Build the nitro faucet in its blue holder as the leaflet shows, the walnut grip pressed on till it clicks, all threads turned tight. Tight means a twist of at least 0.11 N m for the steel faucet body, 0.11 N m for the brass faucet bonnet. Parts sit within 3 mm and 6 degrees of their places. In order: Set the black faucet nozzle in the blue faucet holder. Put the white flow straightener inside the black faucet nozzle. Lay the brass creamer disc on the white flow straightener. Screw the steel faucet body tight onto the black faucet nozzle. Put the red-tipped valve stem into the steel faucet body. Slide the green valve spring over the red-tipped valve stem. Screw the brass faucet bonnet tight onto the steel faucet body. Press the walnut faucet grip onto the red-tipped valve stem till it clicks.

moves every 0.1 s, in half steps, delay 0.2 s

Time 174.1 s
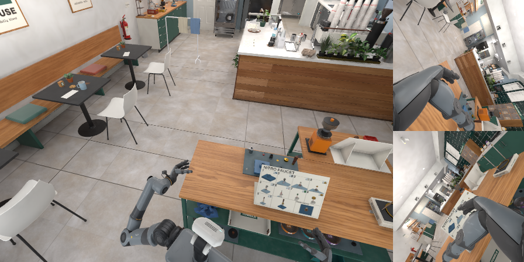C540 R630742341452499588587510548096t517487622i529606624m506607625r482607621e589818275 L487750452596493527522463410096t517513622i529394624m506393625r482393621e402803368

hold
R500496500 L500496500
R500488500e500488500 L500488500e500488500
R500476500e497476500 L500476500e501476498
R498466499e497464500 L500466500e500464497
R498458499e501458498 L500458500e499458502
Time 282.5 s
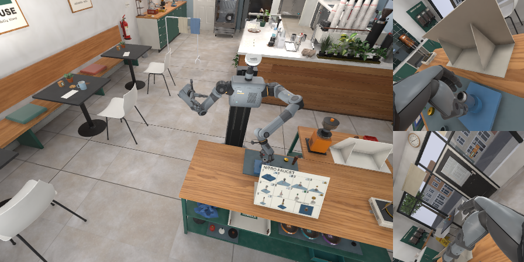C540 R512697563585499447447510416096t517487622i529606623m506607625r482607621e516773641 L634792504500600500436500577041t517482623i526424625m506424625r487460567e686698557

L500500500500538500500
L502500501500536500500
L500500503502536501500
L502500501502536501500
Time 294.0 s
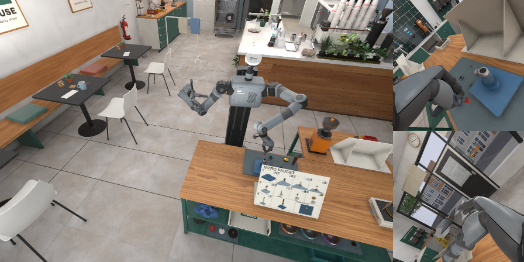C540 R512697563585499447447510416096t517487622i529606623m506607625r482607621e516773641 L641789523500600500418500557000t517461623i524449624m506448625r487458559e694697559

L476452437499480502500
L481462450499480502500
L488472465500480500500
L492482477498482499500
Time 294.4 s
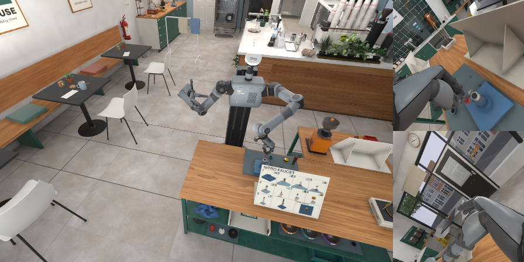C540 R512697563585499447447510416096t517487622i529606623m506607625r482607621e516773641 L635778508500600500410500544000t517461623i524449624m506448625r487458558e686696557

L497492490497490500500
L500498497
L502500501500500500500
L502500501
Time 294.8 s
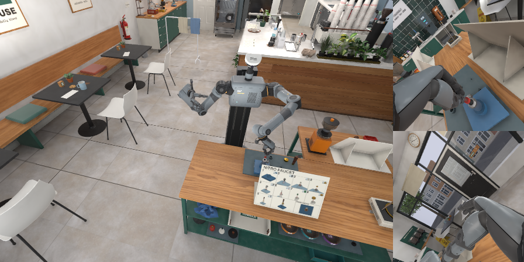C540 R512697563585499447447510416096t517487622i529606623m506607625r482607621e516773641 L634775503500600500406500534000t517461623i524449624m506448625r487458558e681697556

hold
hold
hold
L500508500500500497500
L498516499500500493500
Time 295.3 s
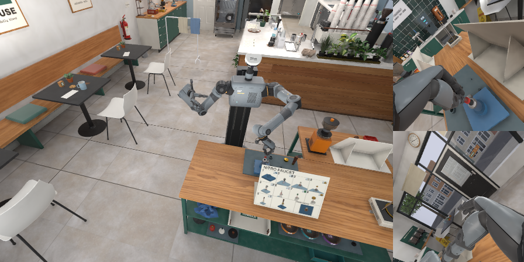C540 R512697563585499447447510416096t517487622i529606623m506607625r482607621e516773641 L634775503500600500406500534000t517461623i524449624m506448625r487458558e681697556

L497524500501500491500
L497526500500500493500
L500522500
L500514500500500497500
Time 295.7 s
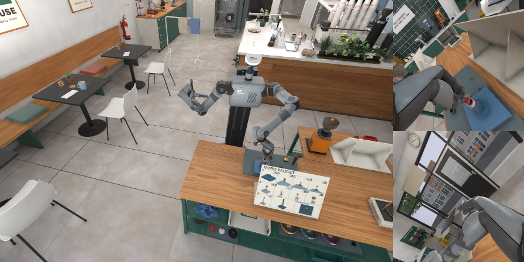C540 R512697563585499447447510416096t517487622i529606623m506607625r482607621e516773641 L634779503505600501406504534000t517461623i524449624m506448625r487458558e678698555

L502506501
L502502501500500500500
hold
hold
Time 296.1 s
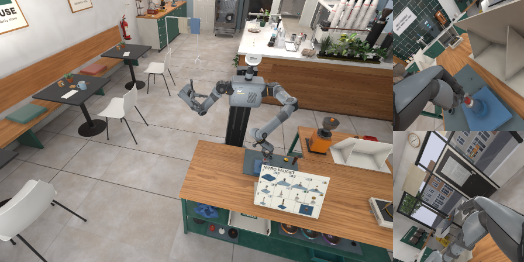C540 R512697563585499447447510416096t517487622i529606623m506607625r482607621e516773641 L634782503507600500406506534000t517461623i524449624m506448625r487458558e676700554

L500512500
L500524500
L500528500
L500524500
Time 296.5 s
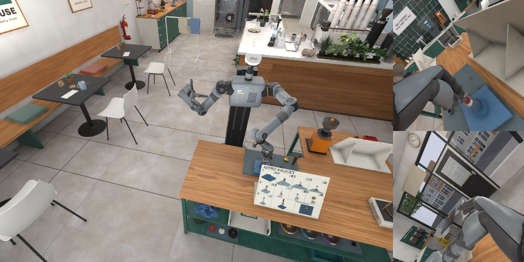C540 R512697563585499447447510416096t517487622i529606623m506607625r482607621e516773641 L634784503506600500406506534000t517461623i524449624m506448625r487458558e676701554

L500514500
hold
hold
hold
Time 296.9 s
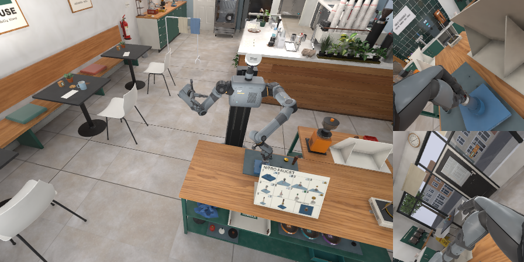C540 R512697563585499447447510416096t517487622i529606623m506607625r482607621e516773641 L634788503506600500406506534000t517461623i524449624m506448625r487458558e675704554

hold
Lt500496499i500499500
Lt499508502i501486503m500509491
Lt499523503i503468504m500514474r500501502
Lt498536502i504454500m500509460r500501505
Lt500541498i503467498m500499465r500502507
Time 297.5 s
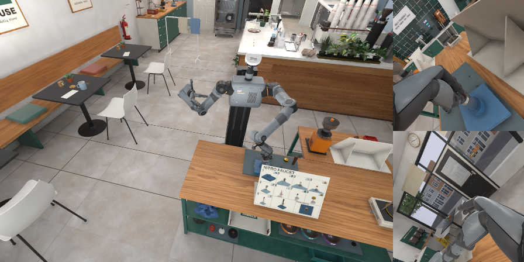C540 R512697563585499447447510416096t517487622i529606623m506607625r482607621e516773641 L634788503506600500406506534001t517465624i525440627m506455619r487458558e675704554

Lt501529496i502478495r500500506
Lt501517496r500500504
Lm500498497
Lm500498497
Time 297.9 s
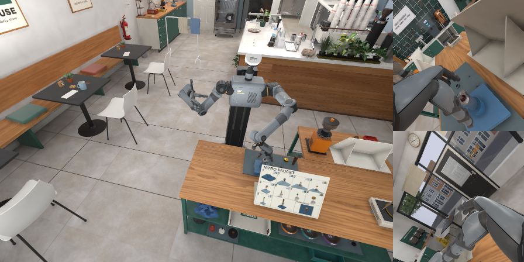C540 R512697563585499447447510416096t517487622i529606623m506607625r482607621e516773641 L634788503506600500406506534063t517508623i528400625m506458578r487459566e675704554

Lm500499498
L500492500t500493502i500503500
L500480500t500489502i499509500
L503468502497496500500t500490501i499509499
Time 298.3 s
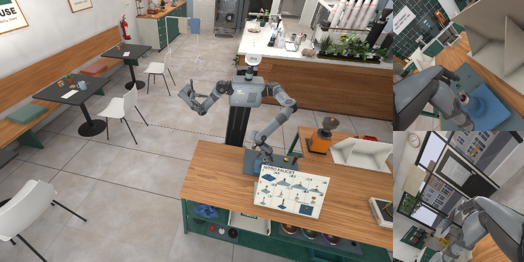C540 R512697563585499447447510416096t517487622i529606623m506607625r482607621e516773641 L634788503506600500406506534068t517513622i528400625m506456575r487459567e675704554

L508464506492488501500t500489500
L519474511488482504500t500489500i499506499
L538490519485478504500t500488500i499510500e531482507
L558508526482474505500t500488500i499512500
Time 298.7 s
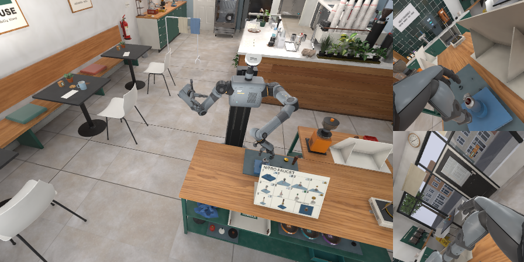C540 R512697563585499447447510416096t517487622i529606623m506607625r482607621e516773641 L635781504505600496404506528048t517498624i527411625m506456575r487459567e677700554

L573522532481474503500t500490500i499512500
L583532538481474503500t500491500i499512500
L588536542482474505500t500493500i499511500
L589538540482474505500t500493500i500505500
